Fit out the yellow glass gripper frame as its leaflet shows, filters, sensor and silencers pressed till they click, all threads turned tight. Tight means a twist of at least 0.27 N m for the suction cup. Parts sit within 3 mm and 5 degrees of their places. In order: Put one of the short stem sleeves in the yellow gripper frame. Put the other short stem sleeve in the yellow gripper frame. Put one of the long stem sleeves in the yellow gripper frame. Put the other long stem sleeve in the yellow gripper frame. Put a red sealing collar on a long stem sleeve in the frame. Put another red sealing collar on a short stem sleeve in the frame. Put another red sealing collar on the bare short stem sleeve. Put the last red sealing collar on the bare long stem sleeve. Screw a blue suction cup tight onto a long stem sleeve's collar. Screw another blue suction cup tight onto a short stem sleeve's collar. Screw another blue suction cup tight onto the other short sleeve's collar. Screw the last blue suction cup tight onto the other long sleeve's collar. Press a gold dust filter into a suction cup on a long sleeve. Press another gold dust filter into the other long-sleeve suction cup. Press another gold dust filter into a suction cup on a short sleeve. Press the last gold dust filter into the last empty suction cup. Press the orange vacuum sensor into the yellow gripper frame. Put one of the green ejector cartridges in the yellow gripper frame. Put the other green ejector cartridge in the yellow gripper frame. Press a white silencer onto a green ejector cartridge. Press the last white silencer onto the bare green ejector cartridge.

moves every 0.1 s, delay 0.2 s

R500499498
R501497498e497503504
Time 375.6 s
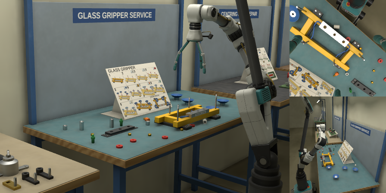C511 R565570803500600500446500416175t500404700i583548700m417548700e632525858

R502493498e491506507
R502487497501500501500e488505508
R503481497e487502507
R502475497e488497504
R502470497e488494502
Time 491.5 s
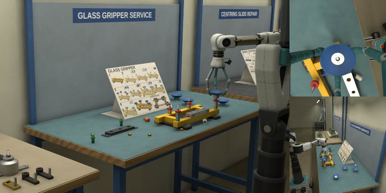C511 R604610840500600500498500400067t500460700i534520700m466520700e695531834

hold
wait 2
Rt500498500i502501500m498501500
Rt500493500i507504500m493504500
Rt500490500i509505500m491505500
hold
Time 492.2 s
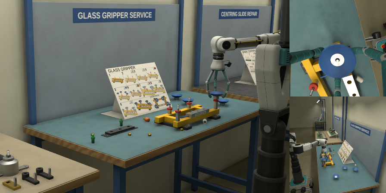C511 R604612840500600500498500400067t500459700i534520700m466520700e695532834

hold
hold
R500497499
R500491499
R500484499
R500480498e504491498
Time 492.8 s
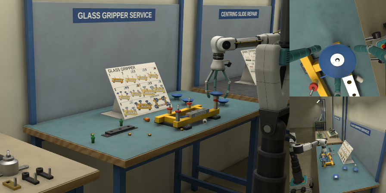C511 R604612840500600500498500400087t500450700i543525700m457525700e695532834

R500480498t500503500i498499500m502499500e504491498
R500485498t500508500i493496500m507496500e502495499
Rt500512500i490494500m510494500
Rt500512500i490494500m510494500
Rt500504499i495497499m505497499
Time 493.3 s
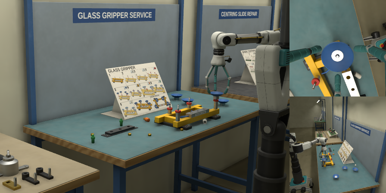C511 R604605840500600500498500400081t500453700i541524700m459524700e695529833

R500499499t500516496i480488495m520488495
Rt500503500i497498500m503498500
Rt500512498i487492497m513493497
Rt500495502i508505502m492505502
Rt500496501
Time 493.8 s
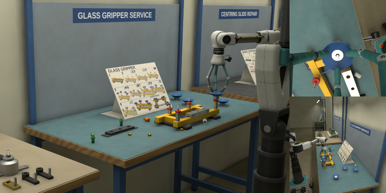C511 R604605840500600500498500400038t500472697i521512697m479512697e695529833

Ri508505502
hold
hold
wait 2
R500504498
R500508498500504500500
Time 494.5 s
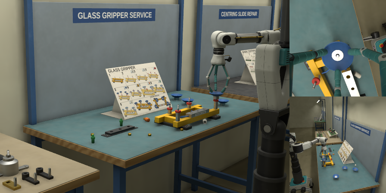C511 R604605840500600500498500400054t500467699i529517699m471517699e695529833

R500508499500525500500
R500504499500548500500
R500502499500565500500m499500501e501501500
R501502499500572500500
R501502499500574500500t500497501i501501501m498500501
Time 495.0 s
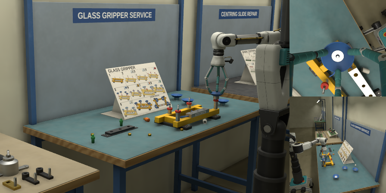C511 R603607840500600500464500407051t500468699i528516699m472517699e695530834

R501502498500575500500i501502501e503499499
R501502498499575500500i502502501m497500501
R501502498499575500500t500496501
R501502498499574500500m497501501e504499499
R501502498500574500500t500496501i503502500
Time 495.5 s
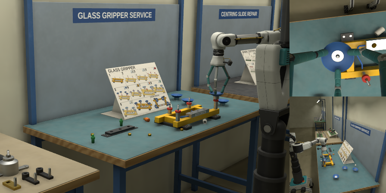C511 R603607840500600500401500489051t500468699i527516699m472516699e695529833

R501502498500574500500m496501501
R501502498500575500500t500495501
R501502498500575500500i504502501e504499499
R501502498500571500500
R500502498500550500500t500494501i504503501m495502501
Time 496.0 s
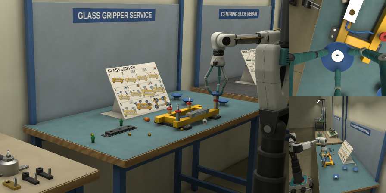C511 R604607840500600500446500584051t500468699i528516699m472516699e695529833

hold
R500502498500510500500
Rt500493501m494502501
R500502498500501500500i505503501
Rm494503501
